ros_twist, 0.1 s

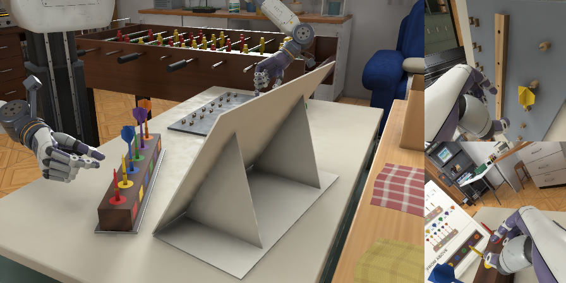R 583 -165 105, 62 73 -28, 76 -65 0, 7, tips 15 31 124, 15 63 126, 7 43 74, -10 40 66, -22 39 59. L 385 505 69, 37 -67 -64, 92 20 32, 28, tips 16 -17 124, 15 -76 125, 7 -43 74, -10 -40 66, -21 -40 59. Base. Camera 1279 -425 448, -72 57 -40, 62 78 0

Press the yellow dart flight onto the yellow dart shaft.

right_twist: {linear: {x: 0.000, y: 0.000, z: 0.000}, angular: {x: 0.00, y: 0.00, z: 0.00}}
right_gripper: {position: 0.008}
right_thumb: {thumb_x: 0.000, thumb_y: 0.000, thumb_z: 0.000}
right_index: {index_x: 0.000, index_y: 0.000, index_z: 0.000}
right_middle: {middle_x: 0.000, middle_y: 0.000, middle_z: 0.000}
right_ring: {ring_x: 0.000, ring_y: 0.000, ring_z: 0.000}
right_little: {little_x: 0.000, little_y: 0.000, little_z: 0.000}
left_twist: {linear: {x: -0.025, y: 0.104, z: -0.029}, angular: {x: -0.12, y: -0.08, z: 0.68}}
left_gripper: {position: 0.028}
left_thumb: {thumb_x: 0.000, thumb_y: 0.000, thumb_z: 0.000}
left_index: {index_x: 0.000, index_y: 0.000, index_z: 0.000}
left_middle: {middle_x: 0.000, middle_y: 0.000, middle_z: 0.000}
left_ring: {ring_x: 0.000, ring_y: 0.000, ring_z: 0.000}
left_little: {little_x: 0.000, little_y: 0.000, little_z: 0.000}
cmd_vel: {linear: {x: 0.000, y: 0.000}, angular: {z: 0.00}}
